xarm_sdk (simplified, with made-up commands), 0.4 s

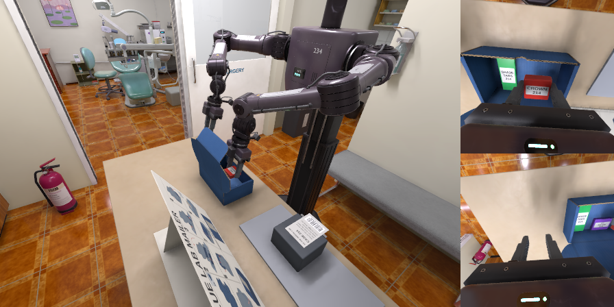R 487 -220 161, 26 0 -96, 0 100 0, 35. L 506 33 91, 20 0 -98, 1 100 0, 52. Base. Camera 880 582 635, -45 -69 -57, -85 53 2
right.set_servo_cartesian([486.8, -219.7, 160.8, 179.9, 15.3, -180.0])
right.set_gripper_position(269)
left.set_servo_cartesian([505.7, 33.3, 90.6, 179.9, 11.5, 179.6])
left.set_gripper_position(399)
base.move(0.0, 0.0, 0.0)

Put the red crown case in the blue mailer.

right.set_servo_cartesian([487.1, -219.0, 160.7, 179.8, 15.2, -180.0])
left.set_servo_cartesian([505.8, 35.0, 35.0, 180.0, 12.0, 179.6])
left.set_gripper_position(374)
base.move(0.0, -0.1, 0.0)
